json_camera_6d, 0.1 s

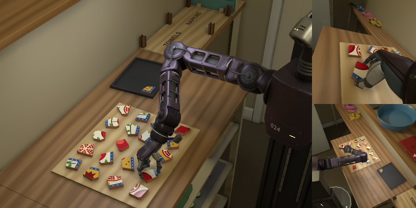R -21 235 1532, 11 93 36, -92 23 -31, 32, tips 12 9 104, 13 69 105, 5 37 59, -8 34 52, -17 33 48. Base. Camera 1138, 1 -80 -60
{"arm": {"position": [-0.021, 0.235, 1.532], "rotation": [0.370, 0.296, -0.880, -0.922, 0.230, -0.311], "gripper": 0.032, "thumb": [0.012, 0.009, 0.104], "index": [0.013, 0.069, 0.105], "middle": [0.005, 0.037, 0.059], "ring": [-0.008, 0.034, 0.052], "little": [-0.017, 0.033, 0.048]}, "base": [0.000, 0.000, 0.000]}

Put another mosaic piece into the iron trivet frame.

{"arm": {"position": [-0.021, 0.226, 1.525], "rotation": [0.370, 0.296, -0.880, -0.922, 0.229, -0.311], "gripper": 0.017, "thumb": [0.013, 0.022, 0.103], "index": [0.014, 0.057, 0.105], "middle": [0.005, 0.037, 0.056], "ring": [-0.008, 0.034, 0.051], "little": [-0.017, 0.033, 0.046]}, "base": [0.000, 0.000, 0.000]}
